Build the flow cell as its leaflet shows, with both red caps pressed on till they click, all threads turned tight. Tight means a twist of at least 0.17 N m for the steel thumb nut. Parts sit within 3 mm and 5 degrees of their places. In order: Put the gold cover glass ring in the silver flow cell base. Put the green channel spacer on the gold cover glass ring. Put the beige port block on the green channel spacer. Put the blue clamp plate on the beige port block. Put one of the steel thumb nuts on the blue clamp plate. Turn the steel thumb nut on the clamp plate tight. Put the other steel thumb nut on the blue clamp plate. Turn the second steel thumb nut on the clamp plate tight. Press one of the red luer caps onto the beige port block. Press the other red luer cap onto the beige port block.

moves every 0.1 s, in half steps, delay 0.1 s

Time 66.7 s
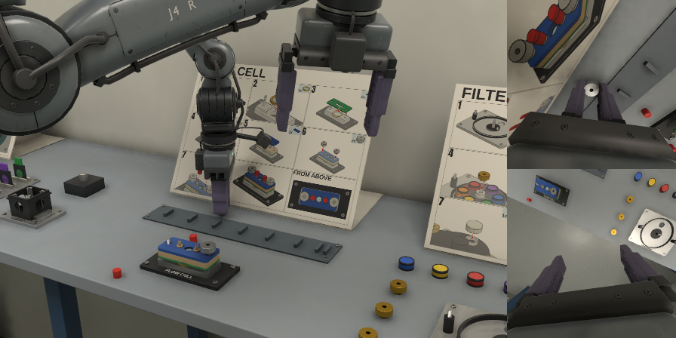C521 R520552418489598518599510506094e449523372 L482627526500600500491500400024e438498539

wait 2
L500466498
L498432494500492500500
L492422484500456500500
L484436464500422500500
L478462450500400500500
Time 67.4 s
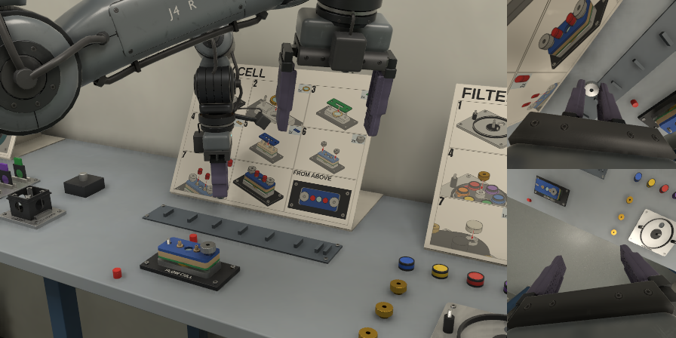C521 R520552418489598518599510506094e449523372 L481614523500600500513500401024e430492548

L478486446500392502500
L478498444500390502500
L478502444500388500500
L476502448500388500500
L476502446500388500500
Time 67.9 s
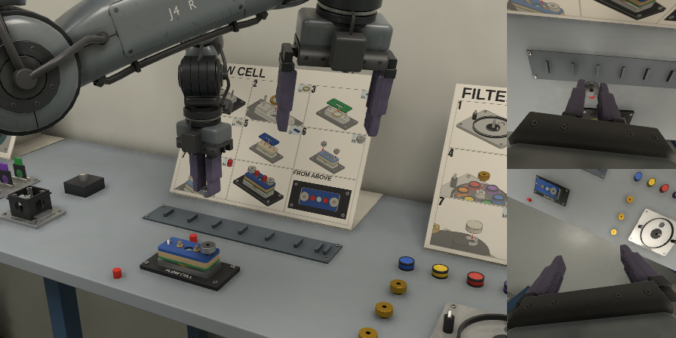C521 R520552418489598518599510506094e449523372 L475610508499600500591500460024e420501543

L478502446500388500500
L478502446500390500500
L478500448500390500500
L478500446500388500500
L478502446500388500500
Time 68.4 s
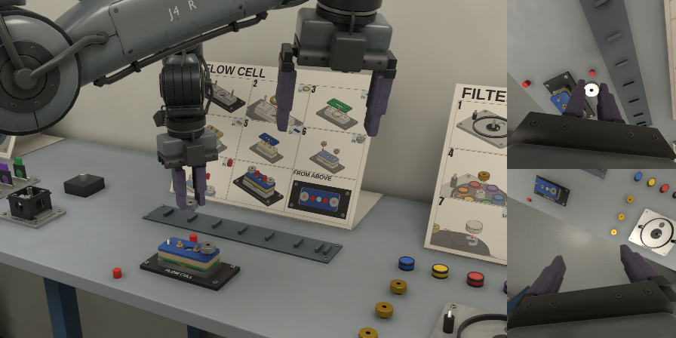C521 R520552418489598518599510506094e449523372 L469611494500600500580501560024e408510532

L478502446500390500500
L478502448500390500500
L480502450502394500500
L484510460502416500500
L488516472500442498500
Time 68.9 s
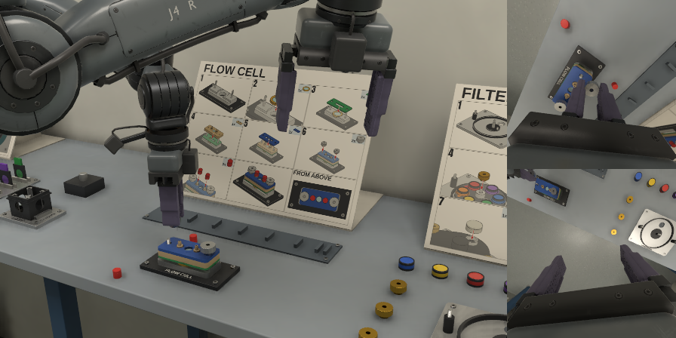C521 R520552418489598518599511506094e449523372 L463611479500600500492500600024e393517515

L494512488500470498500
hold
hold
hold
hold
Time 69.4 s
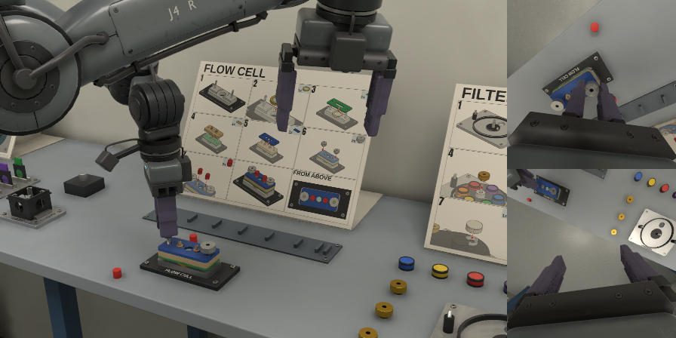C521 R520552418489598518599510506094e449523372 L461613477500600500472500596024e392518514

L502502500
L502506500
L502508498
L500508498
L500508500
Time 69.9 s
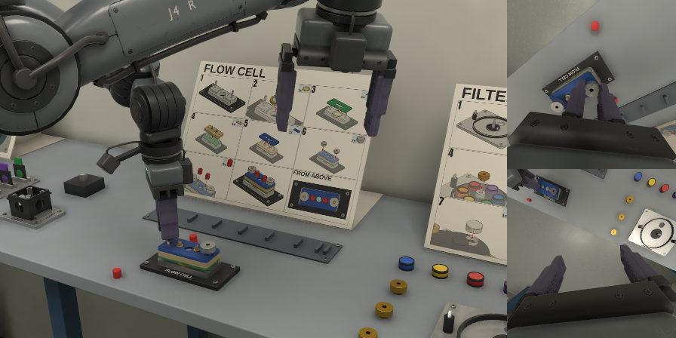C521 R520552418489598518599510506094e449523372 L462615477500600500472500596024e393518514

L500508500
L500504500
L500500500
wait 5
L502500500500550500500
L502500498500600500500
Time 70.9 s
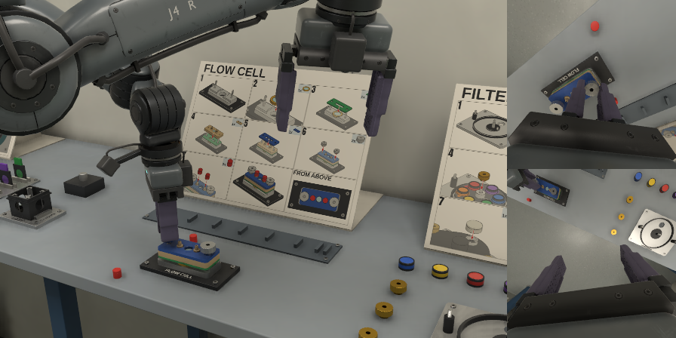C521 R520552418489598518599510506094e449523372 L462615477500600500477500597024e395517516

L502500498500618500500
L502500498500618500500
L502500498500618500500
L500500498500620500500
L500500498500620498500
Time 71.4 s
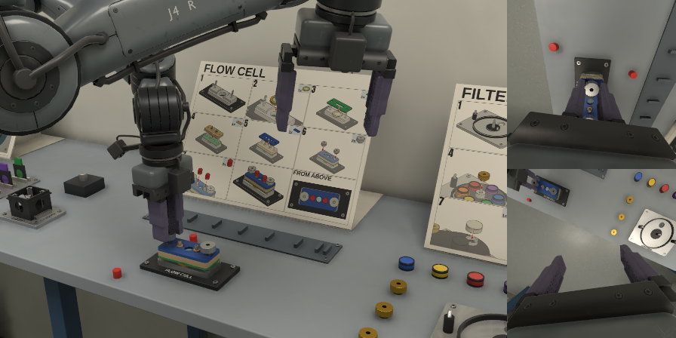C521 R520552418489598518599510506094e449523372 L462616477500600500576500565024e411513528

L500500498500618500500
L500500500500618500500
L500500500500618500500e564472522
L500500500500618500500
L500500500500618500500
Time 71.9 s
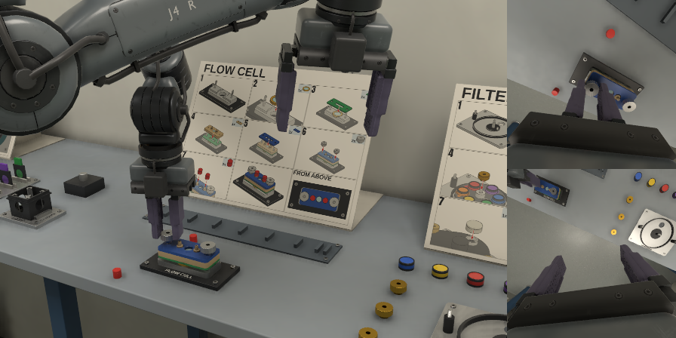C521 R520552418489598518599510506094e449523372 L462616477500600500591500459024e428506534

L500500500500618500500
L502500500500618500500
L502500500500618500500
L502500500500618500500
L502500500500618500500
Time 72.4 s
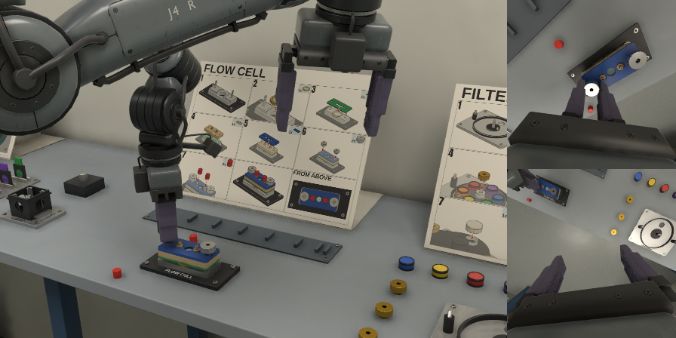C521 R520552418489598518599510506094e449523372 L461616477500600500503500400024e443499535

L502500500500618500500
L502500500500618500500
L502500500500618500500
L502500500500618500500e542478482
L502500500500618500510e522488490
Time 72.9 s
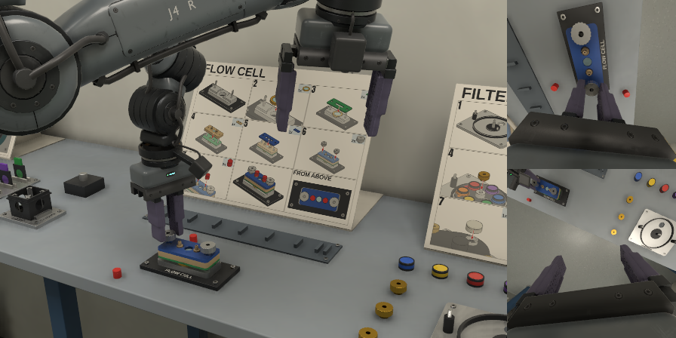C521 R520552418489598518599510506094e449523372 L462616477500600500411500454024e457491530

L502500498500618500509
L502500498500610500500
L500500500500574500500
L498500500500526500500
L498500500500462500500
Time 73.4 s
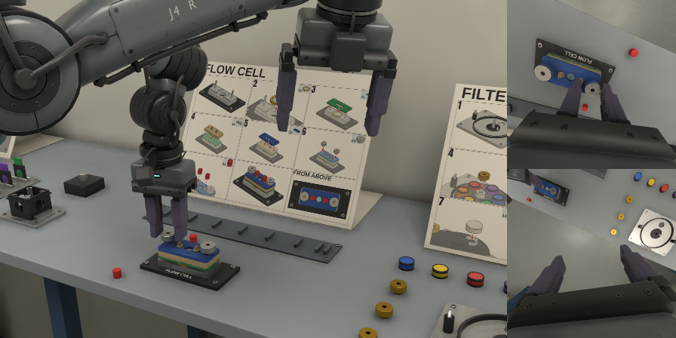C521 R520552418489598518599510506094e449523372 L462616477500600500408500540033e464487526

L500500498500408500500
L500500500500384500500
L500500500500382500500
L500502502500382500500
L500502502500382500500
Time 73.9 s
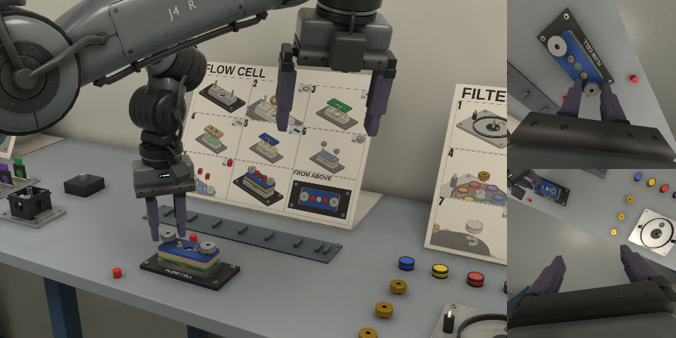C521 R520552418489598518599510506094e449523372 L462616477500600500411500454033e450495533

L500500500500382500500
L500500498500382498500
L500500498500382498500
L498500500500382500500
L500500500500382500500
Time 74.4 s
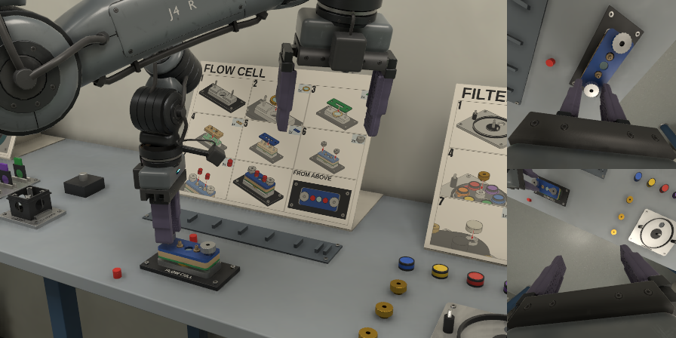C521 R520552418489598518599510506094e449523372 L462616477500600500503500400033e434503535

L500500500500384500500
L500500500500384500500
L500500500500382500500
L500500500500382500500
L500500498500382500500
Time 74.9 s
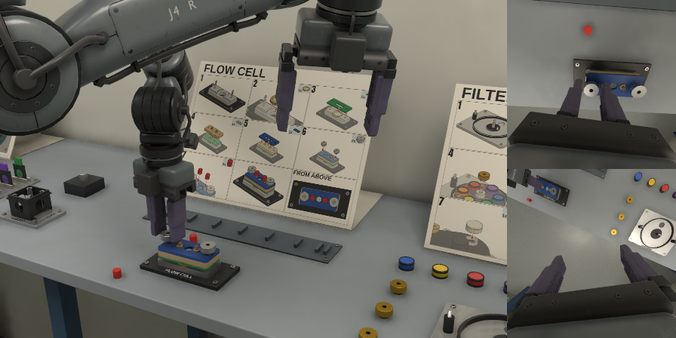C521 R520552418489598518599510506094e449523372 L462616477499600500591500459033e419509532

L502500498500382500500
L500500498500382500500
L500500500502384500500
L500500500502384500500
L502500498500384498500
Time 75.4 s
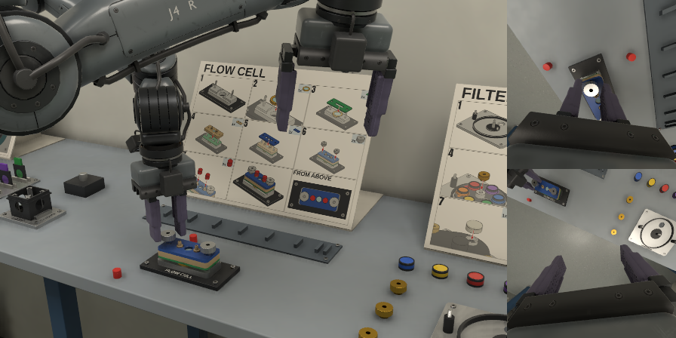C521 R520552418489598518599510506094e449523372 L462616477499600500576501565033e402516522

L500500500500382498486
L500500500500382500500
L500500500500390500500
L500500500502428500500
L500500500502476500500
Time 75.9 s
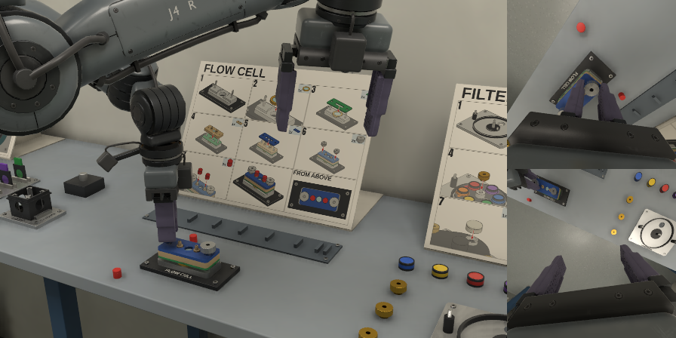C521 R520552418489598518599510506094e449523372 L462616477500600500481500598024e389519508

L500500500500540500500
L500500500500594500500
L500500500500616500500
L500500500500620500500
L500500500500620500500
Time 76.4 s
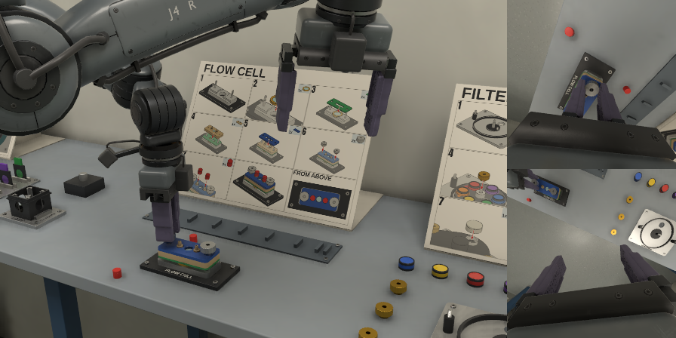C521 R520552418489598518599510506094e449523372 L462616477500600500541500591024e398517519

L500500500500620500500
L500500500500620500500
L500500500500620500500
L500500500500618500500
L500500500500618500500e566472530
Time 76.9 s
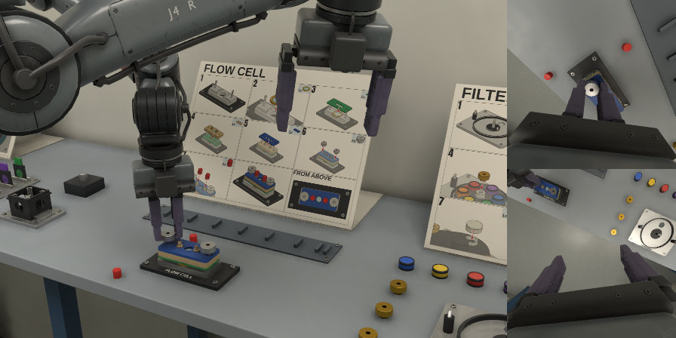C521 R520552418489598518599510506094e449523372 L462616477500600500600500502024e415511530

L502502500500618500500
L502502500500618500500
L502502500500618498500
L502502500500618498500
L502502500500618500500
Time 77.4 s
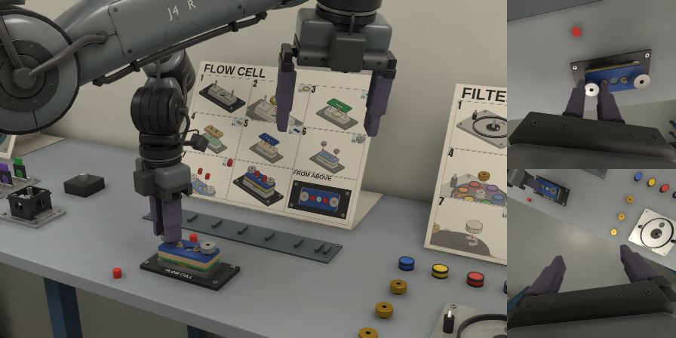C521 R520552418489598518599510506094e449523372 L461616477500600500545500411024e432504535

L502500500500618500500
L502502500500618500500
L502502500500618500500
L502502500500618500500
L502502498500618500500
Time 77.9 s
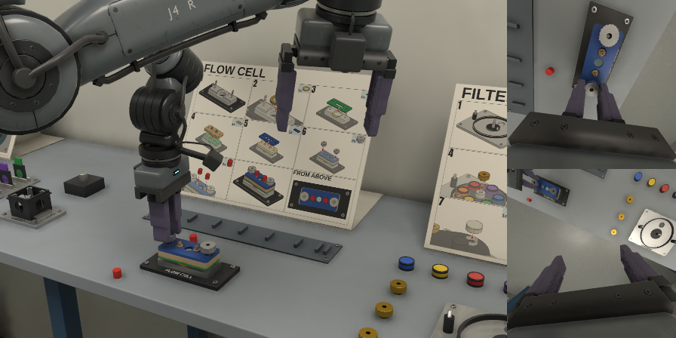C521 R520552418489598518599510506094e449523372 L461616477500600500439500421024e447496534

L502502498500618498500
L502500498500616498510
L502500498500618500509e540480480
L502500498500612500500
L500500500500574500500
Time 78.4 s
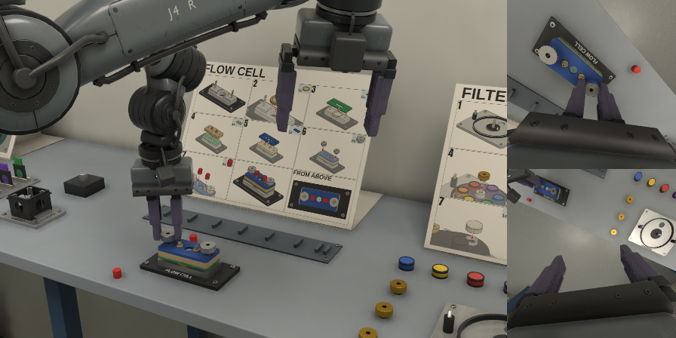C521 R520552418489598518599510506094e449523372 L462616477500600500402500519024e460489528

L500500500500534500500
hold
L500500498
L500500498500500500500
hold
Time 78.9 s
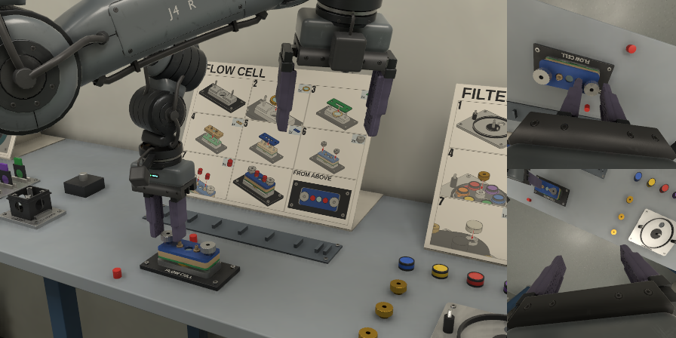C521 R520552418489598518599510506094e449523372 L462616477500600500410500543033e462488527

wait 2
L500500500500450500500
L500500500500400500500
L498502502500382500500
L500500500500382500500
L500500500500382500500
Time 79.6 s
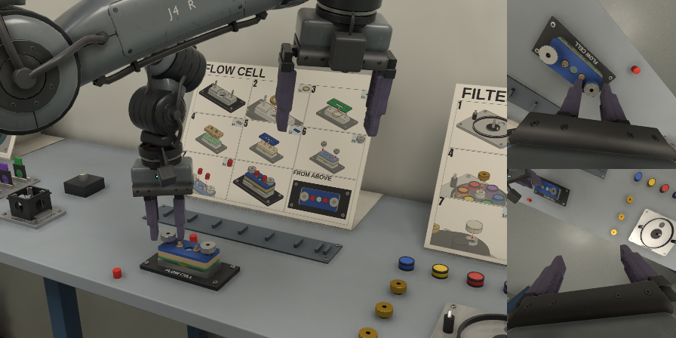C521 R520552418489598518599510506094e449523372 L462616477500600500403500474033e451494533

L500500500500382500500
L500500500500384500500
L502500500500382500500
L500500500500382500500
L500500498500382500500
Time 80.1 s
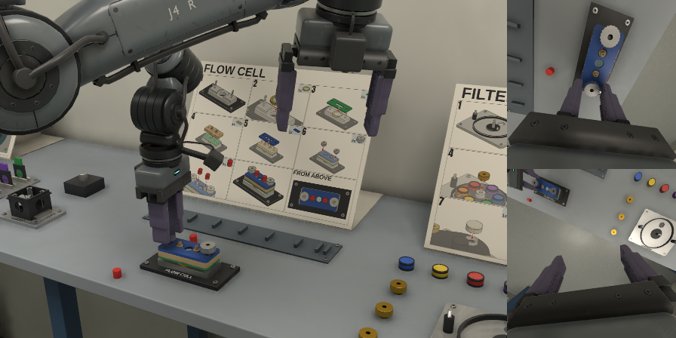C521 R520552418489598518599510506094e449523372 L462616477499600500481500402033e435502535

L500500498502382500500
L500500500502384500500
L500500500500384498500
L500500500500382498500
L500500498500382500500
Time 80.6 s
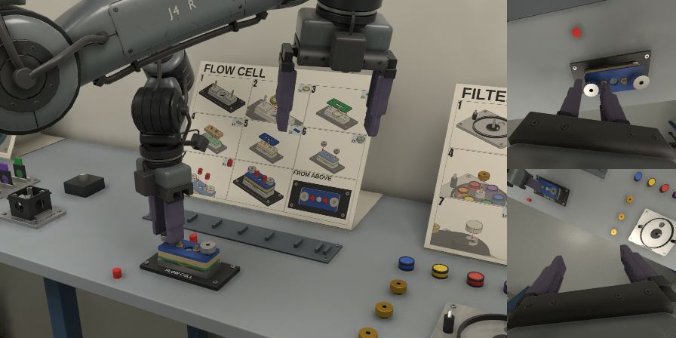C521 R520552418489598518599510506094e449523372 L462616477500600500580500440033e419509532

L500500498500382500500
L500500500500382500500
L500500500500382500500
L502500500500384500500
L500500498500384500500
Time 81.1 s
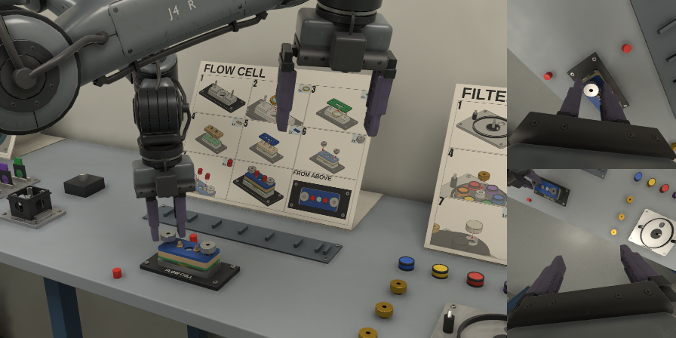C521 R520552418489598518599510506094e449523372 L462616477500600500589501546033e403515523

L500500500502382500500
L500500500502382500486
L502500500500384498500
L500500500500390498500
L500500500500426500500
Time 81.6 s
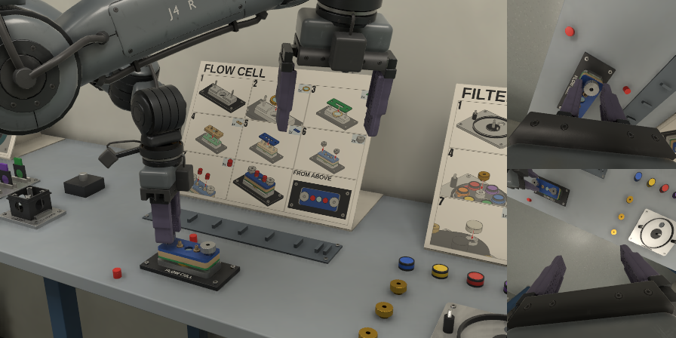C521 R520552418489598518599510506094e449523372 L462616477500600499498501600024e388519507

L500500500500476500500
L500500500502540500500
L500500500500594500500
L500500500500616500500
L500500500500620500500
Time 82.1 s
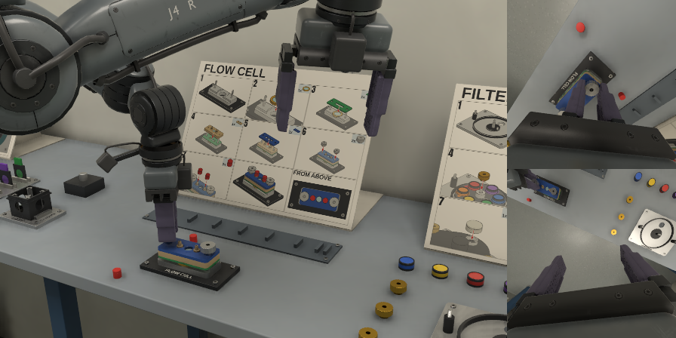C521 R520552418489598518599510506094e449523372 L462616477500600500520500598024e393518513

L500500500500620500500
L500500500500620500500
L500500500500620500500
L500500500500620498500
L500500500500620498500
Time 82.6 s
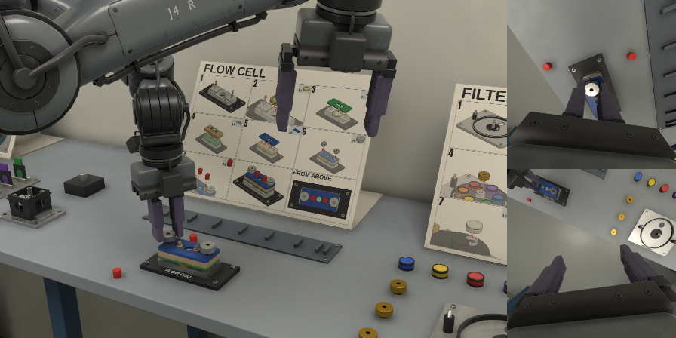C521 R520552418489598518599510506094e449523372 L462616477500600500597500525024e409513527

L502500500500620500500
L502500500500618500500
L502500500500618500500
L502500500500618500500
L502500500500618498500
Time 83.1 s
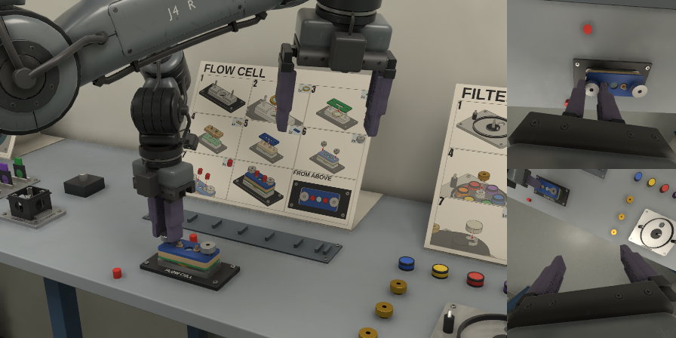C521 R520552418489598518599510506094e449523372 L461616477499600500564500423024e426506534

L502500500500618498500
L502500500500618500500
L502500500500618500500
L502500500500618500500
L502500500500616500500
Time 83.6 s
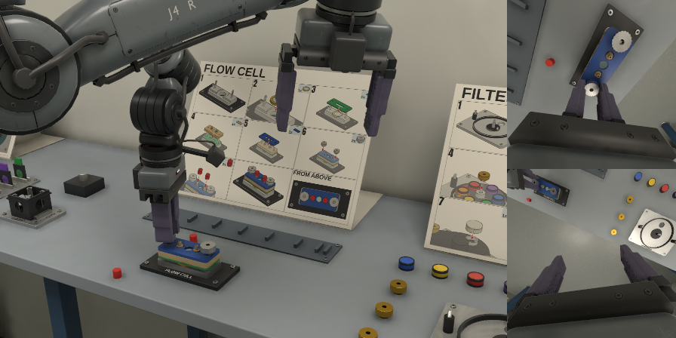C521 R520552418489598518599510506094e449523372 L461616477500600500459500409024e441499535

L502500498500618498500
L502500498500618498500
L502500498500618500510
L502500498500618500509
L500500498500610500500
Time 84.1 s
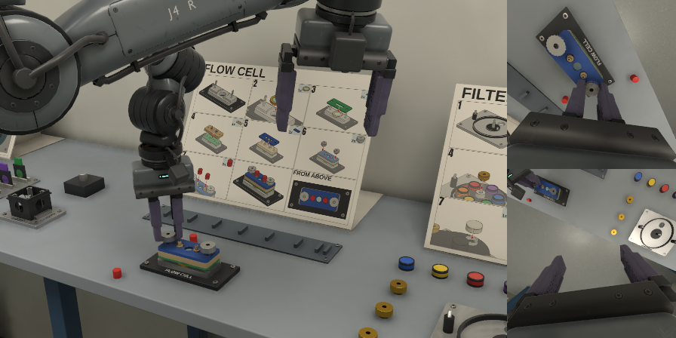C521 R520552418489598518599510506094e449523372 L462616477500600500400500498024e457491530

L500500500500574500500
L500500500500526500500
L500500500500462500500
L500500498500408500500
L498500500500384500500
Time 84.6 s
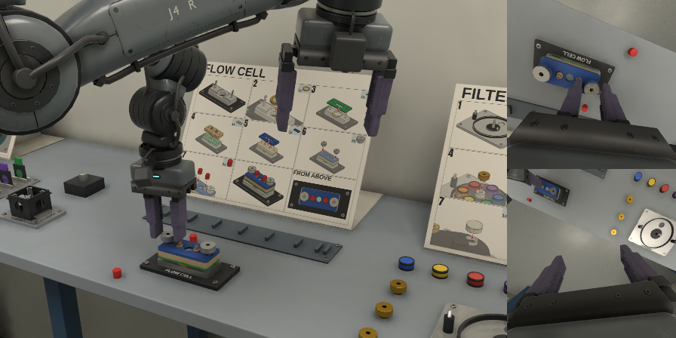C521 R520552418489598518599510506094e449523372 L462616477500600500402500519033e457491530

L500500500500382500500
L500500500500382500500
L500500500500382500500
L500500500500382500500
L500500500500382500500
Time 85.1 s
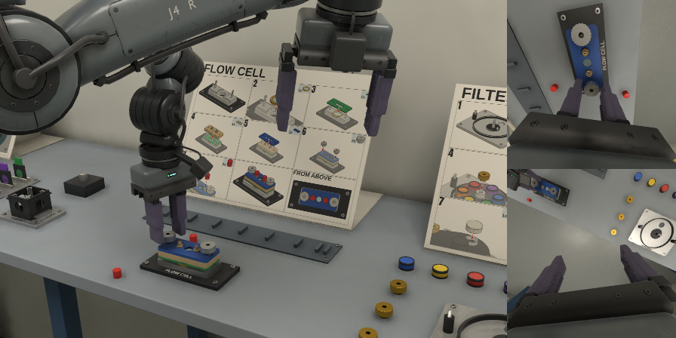C521 R520552418489598518599510506094e449523372 L462616477500600500440500420033e441499535

L500500500500382500500
L500500500500382500500
L500500500502382500500
L500500500502382500500
L500500498500384500500
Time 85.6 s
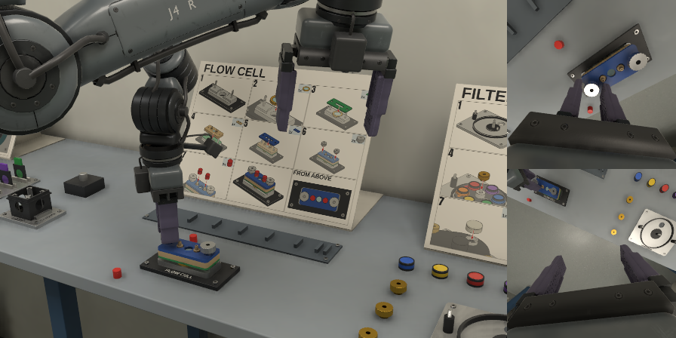C521 R520552418489598518599510506094e449523372 L462616477499600500546501411033e426507533

L500500500500382498500
L500500500500382498500
L500500498500384500500
L502500498500382500500
L502500500500382500500
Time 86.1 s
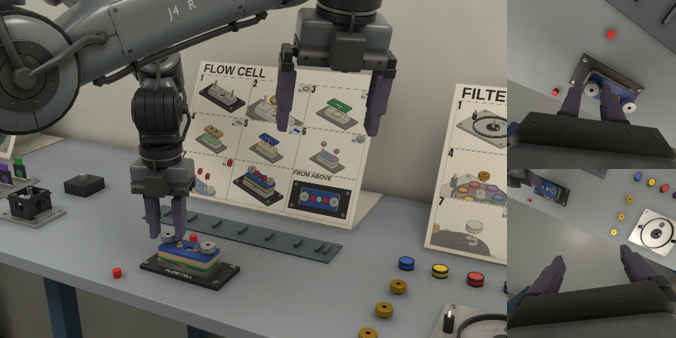C521 R520552418489598518599510506094e449523372 L462616477500600500600500503033e409513527

L500500500500384500500
L500500500500384500500
L500500498500382500500
L500500500502382500486
L500500500502384500500
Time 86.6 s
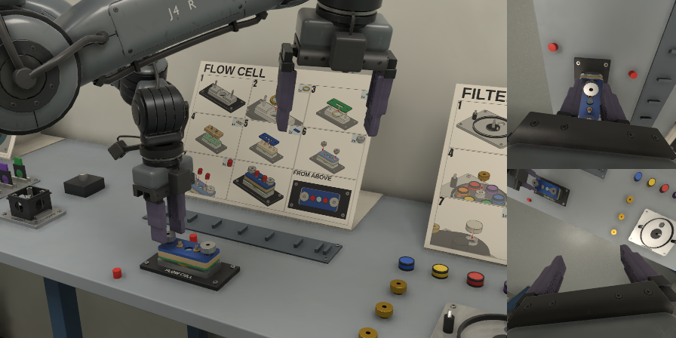C521 R520552418489598518599510506094e449523372 L462616477500600499540501592033e393518513

L500500500500390498500
L500500500500428498500e476504468
L500500500502468500500
L500500500500490500500
hold
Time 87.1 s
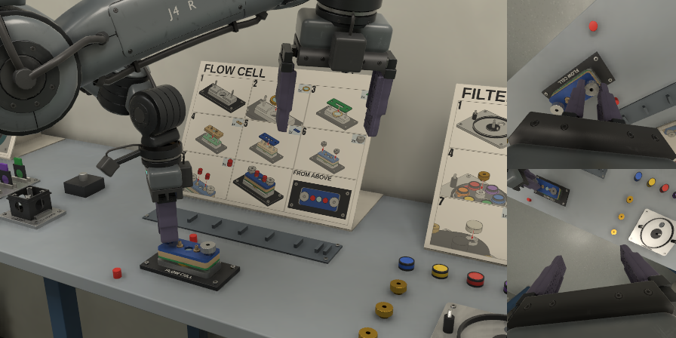C521 R520552418489598518599510506094e449523372 L462616477500600500473500596024e387519505

hold
L500500500500550500500
L500500500500600500500
L500500500500618500500
L500500500500620500500
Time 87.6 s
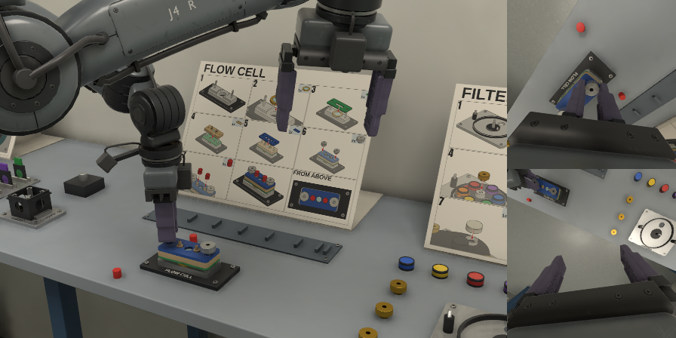C521 R520552418489598518599510506094e449523372 L462616477500600499520500598024e393518514

L500500500500620500500
L500500500500620500500
L500500500500618500500
L500500500500618498500
L500500500500620498500
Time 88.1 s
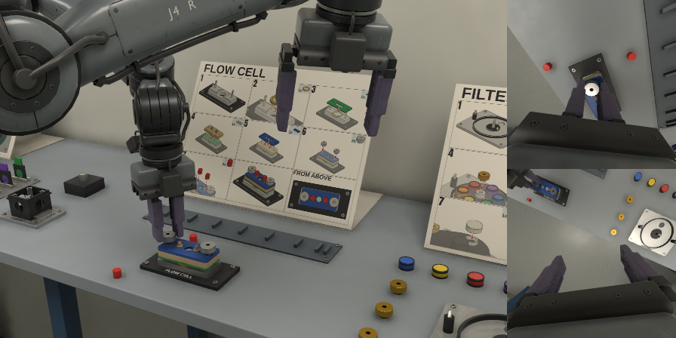C521 R520552418489598518599510506094e449523372 L462616477500600500597500525024e410513527

L502500500500620500500
L502500500502618500500
L502500500500616500500
L502500500500616500500
L502500500500618498500
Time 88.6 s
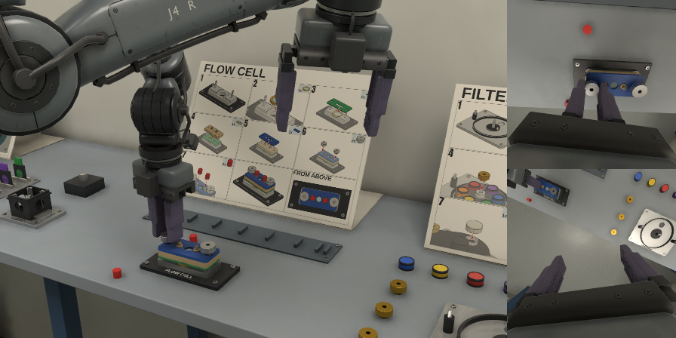C521 R520552418489598518599510506094e449523372 L461616477499600500564500423024e426507534

L502500500500618498500
L502500500500618500500
L502500500500618500500
L502500500500618500500
L502500500500618500500
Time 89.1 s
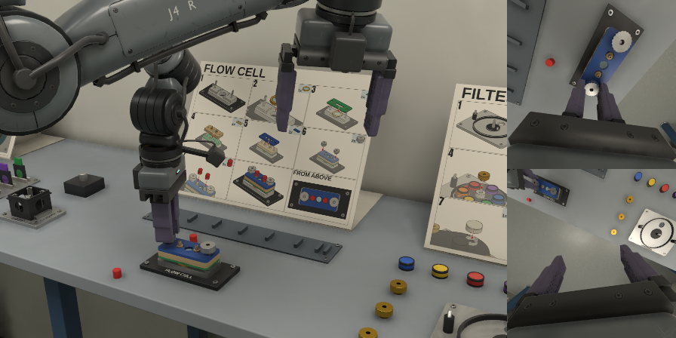C521 R520552418489598518599510506094e449523372 L461616477500600500459500409024e442499535

L502500500500618500500
L502500498500616500500
L502500498500618500510e564466478
L502500498500618500509
L500500498500610500500
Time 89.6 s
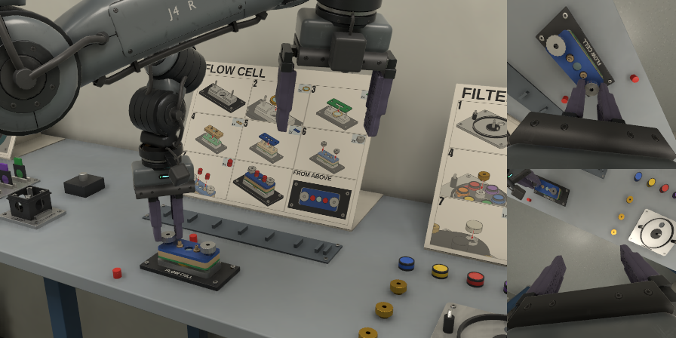C521 R520552418489598518599510506094e449523372 L462616477500600500400500498024e458491530

L500500500500574500500
L500500500500526500500
L500498498498462500500
L500500498500408500500
L498500500500384500500
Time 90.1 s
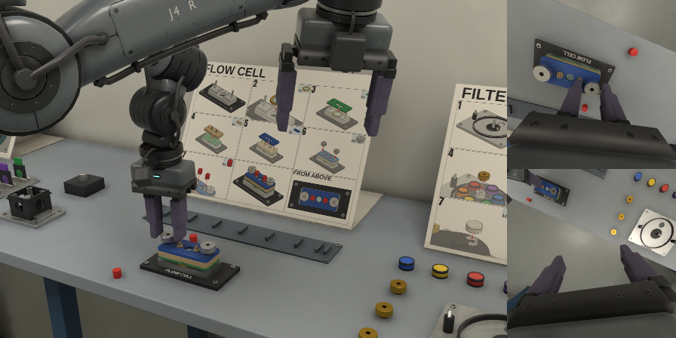C521 R520552418489598518599510506094e449523372 L462616477500600500402500519033e458491530

L500500498500382500500
L500500500500382500500
L500500500500382500500
L500500500500382500500
L500500500500382500500
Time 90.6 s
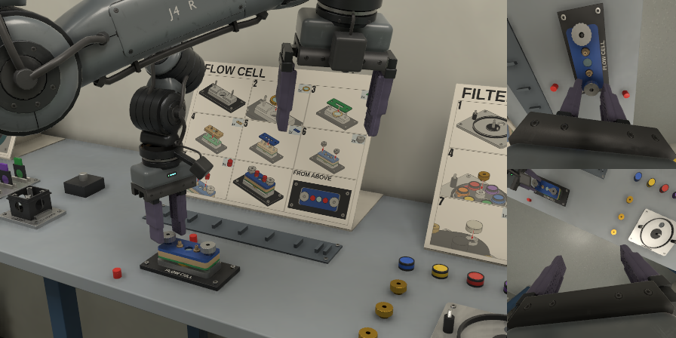C521 R520552418489598518599510506094e449523372 L462616477500600500440500420033e442499535

L500500500502382500500
L500500500502384500500
L500500498500384498500
L500500500500382498500
L500500500500382500500
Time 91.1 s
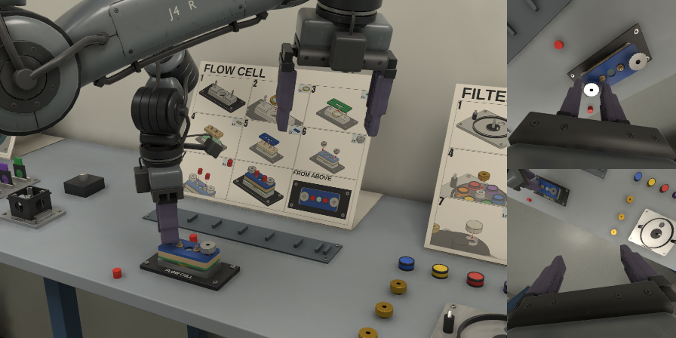C521 R520552418489598518599510506094e449523372 L462616477500600500546500411033e426506534

L502500498500382500500
L500500498500382500500
L500500500500382500500
L500500500500382500500
L500500498500384500500
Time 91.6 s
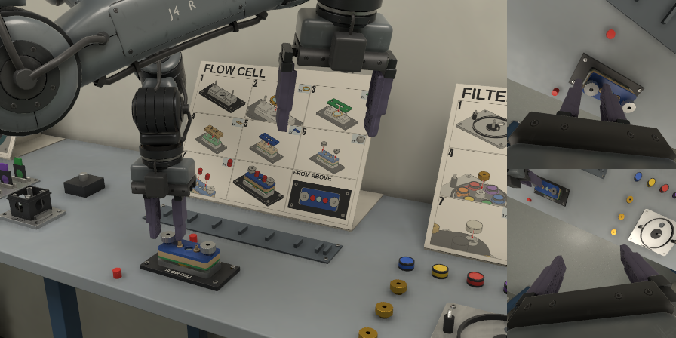C521 R520552418489598518599510506094e449523372 L462616477500600500600500503033e410513528

L500500498500384500500
L502500500502384500500
L500500500502382500500
L500500500500382498467
L500500500500382498500
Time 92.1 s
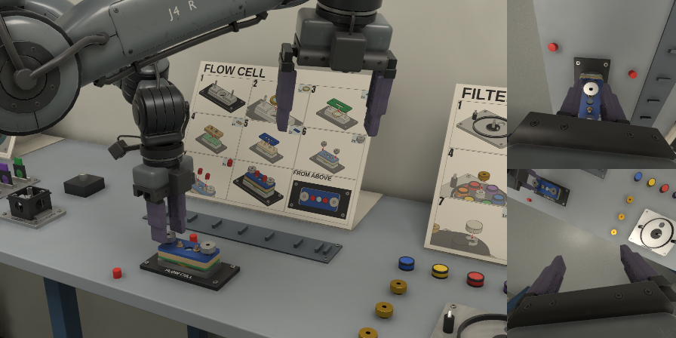C521 R520552418489598518599510506094e449523372 L462616477500600500541501591033e394518514

L500500500500390500500
L500500500500428500500
L500500500502476500500
L500500500502538500500
L502500500500588500500
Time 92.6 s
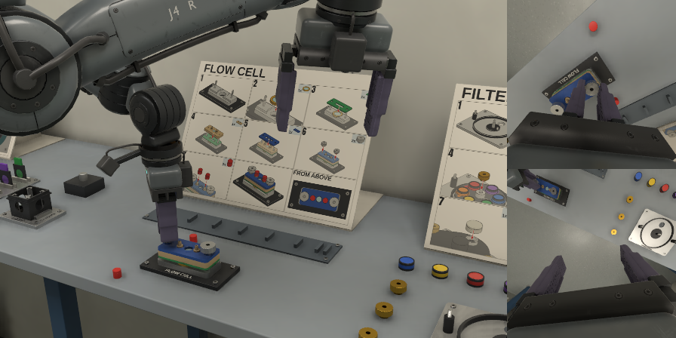C521 R520552418489598518599510506094e449523372 L462616477500600500480500598023e389519507

L502500500500610500500
L502500500500614498500
L502500500500614498500
L502500500500612500500
L502500500500614500500
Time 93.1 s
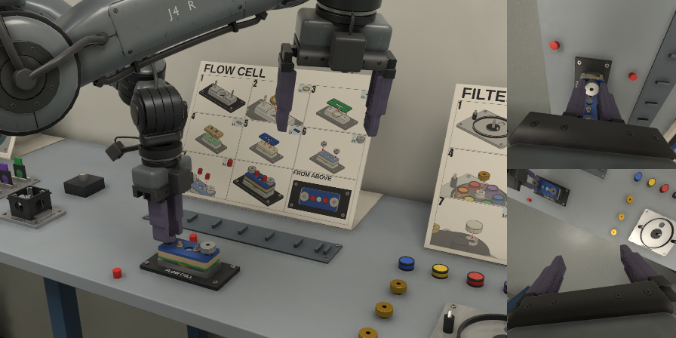C521 R520552418489598518599510506094e449523372 L462616477500600500572500569023e402516522

L502500500500614500500
L502500500500614500500
L502500500500614500500
L502500500500614500500
L502500500500614500500
